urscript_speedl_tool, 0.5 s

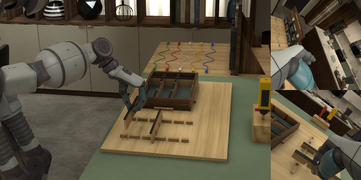R -34 705 1551, 0 100 -1, 98 0 -20, 3, tips 21 47 153, 29 70 154, 5 70 155. L 67 149 1802, 64 21 -74, -63 -40 -66, 119, tips 21 14 152, 30 -130 154, 6 -130 154. Camera 807, -1 38 92, 100 3 0

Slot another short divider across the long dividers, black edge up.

speedl(in_tool([0.131, 0.033, -0.062, -0.01, 0.01, -0.59]), a=5) # right
rq_move(255) # right
set_thumb([0.000, 0.000, 0.000]) # right
set_index([0.000, 0.000, 0.000]) # right
set_middle([0.000, 0.000, 0.000]) # right
speedl(in_tool([0.000, 0.000, 0.000, 0.00, 0.00, 0.00]), a=5) # left
rq_move(0) # left
set_thumb([0.000, 0.000, 0.000]) # left
set_index([0.000, 0.000, 0.000]) # left
set_middle([0.000, 0.000, 0.000]) # left
